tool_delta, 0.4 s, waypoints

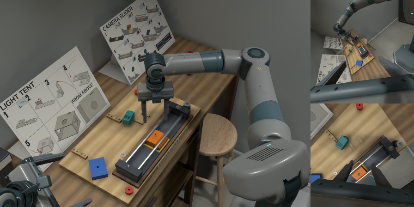R 4 1073 1021, 0 100 1, 99 0 13, 70. L -211 830 569, 41 62 67, 55 41 -72, 128. Base. Camera 1983, 0 70 72, 100 0 0

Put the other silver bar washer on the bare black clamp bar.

R426399521501500425499 L500500500 B500500500
